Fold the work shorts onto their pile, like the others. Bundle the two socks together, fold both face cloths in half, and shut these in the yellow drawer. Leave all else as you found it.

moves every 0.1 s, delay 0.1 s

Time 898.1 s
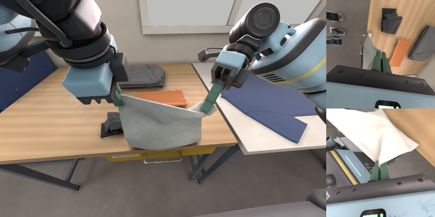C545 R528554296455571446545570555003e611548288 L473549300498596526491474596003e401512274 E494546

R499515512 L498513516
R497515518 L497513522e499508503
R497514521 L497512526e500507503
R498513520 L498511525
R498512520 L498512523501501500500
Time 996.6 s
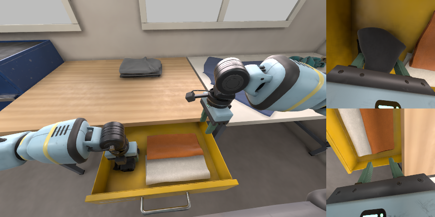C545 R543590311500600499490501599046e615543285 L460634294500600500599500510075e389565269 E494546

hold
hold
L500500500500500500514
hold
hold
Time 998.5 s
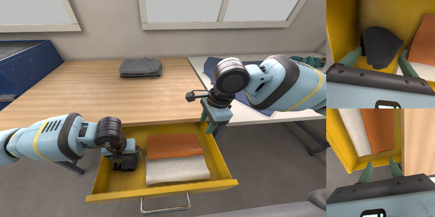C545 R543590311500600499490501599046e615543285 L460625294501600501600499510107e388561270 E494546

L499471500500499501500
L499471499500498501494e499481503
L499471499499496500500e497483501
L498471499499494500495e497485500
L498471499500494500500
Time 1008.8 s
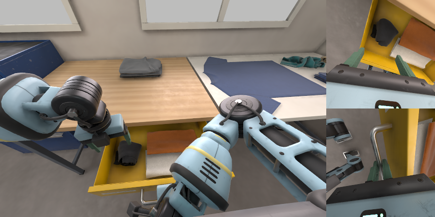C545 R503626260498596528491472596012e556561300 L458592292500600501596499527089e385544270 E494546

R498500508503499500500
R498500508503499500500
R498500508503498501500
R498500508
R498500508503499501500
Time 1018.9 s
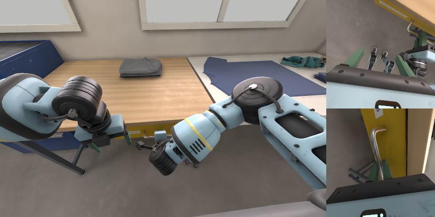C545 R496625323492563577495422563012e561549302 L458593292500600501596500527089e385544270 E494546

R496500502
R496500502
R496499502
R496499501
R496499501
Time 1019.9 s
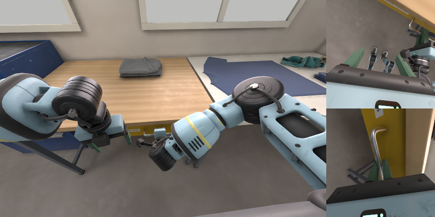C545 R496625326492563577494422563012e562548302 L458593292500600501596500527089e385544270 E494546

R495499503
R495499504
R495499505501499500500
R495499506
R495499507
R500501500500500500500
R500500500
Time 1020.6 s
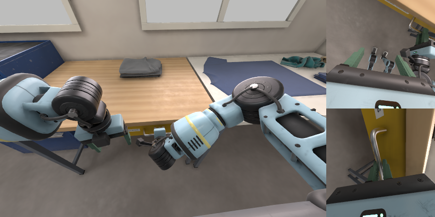C545 R496626327493564577494423564012e562549302 L458592292500600501596499527089e385544270 E494546

hold
hold
hold
hold
R500500500500499499520
hold
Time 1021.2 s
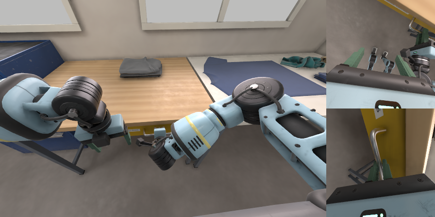C545 R496626326493564577495423563012e562549302 L458593292500600501596499527089e385544270 E494546

hold
R500500500500500500500
hold
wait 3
R500496495
R500492488
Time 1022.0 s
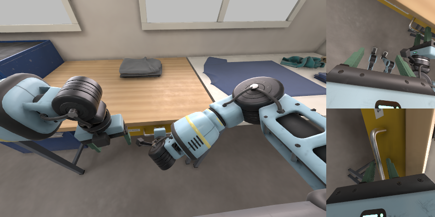C545 R496625326493564577494423564032e562548302 L458593292500600501596499527089e385544270 E494546

R501486482
R503482478499500500506e499489500
R507481478496500500500
R513482479492500499507
R520483479490500499500
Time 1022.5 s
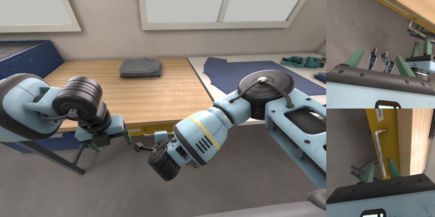C545 R499616314493568573493427568045e565543302 L458593292500600501596499527089e385544270 E494546

R525484479489500499507
R530484480488500498500
R533485482488500498507e537480493
R534484485488500499500e542477490
R533483488487500499510
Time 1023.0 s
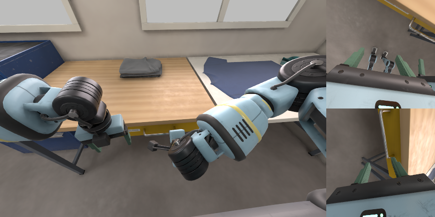C545 R515607304494582557492443582059e585532299 L458593292500600501596499527089e385544270 E494546

R532482491486501498500
R530481494486501498509
R529481495486500498500
R529480496486500499508
R528480497486500499500
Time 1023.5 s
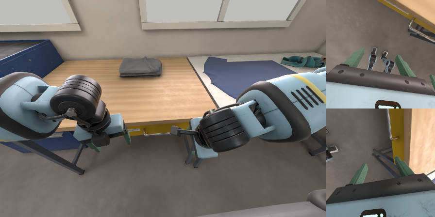C545 R532596300497594533490467594086e608523288 L458592292500600501596499527089e385544270 E494546

R525482498487500499504
R520486499490500499500
R514490500493501499500e512494489
R507495501
R502498501499500499500
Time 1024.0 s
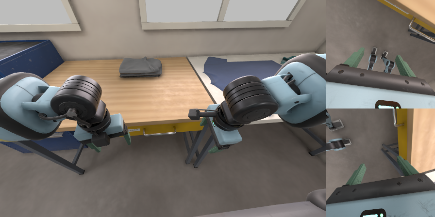C545 R541590299498598517490482598090e617521280 L458592292500600501596499527089e385544270 E494546

hold
R500500500
hold
hold
hold
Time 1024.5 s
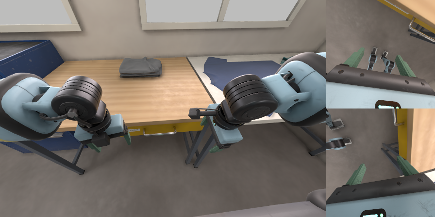C545 R541590299498599517490483598090e617521280 L458592292500600501596499527089e385544270 E494546

hold
hold
hold
hold
hold
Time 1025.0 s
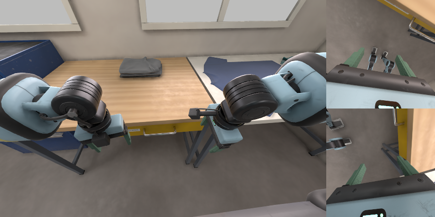C545 R541590299498599517490483598090e617521280 L458592292500600501596499527089e385544270 E494546

done
